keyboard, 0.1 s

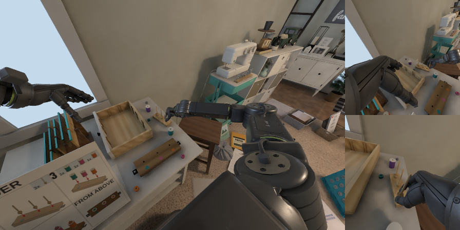R -40 528 511, -42 90 -8, -20 0 98, 5, tips 13 27 104, 14 51 105, 5 38 53, -8 35 47, -18 35 43. L -270 233 273, 49 87 9, 18 0 -98, 81, tips 13 10 103, 18 -89 104, 3 -90 105, -11 -90 102, -24 -88 86. Base. Head -34 44. Camera 605, 0 70 72, 100 0 0

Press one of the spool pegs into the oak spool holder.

R> a3 r4 s21 q3 x5
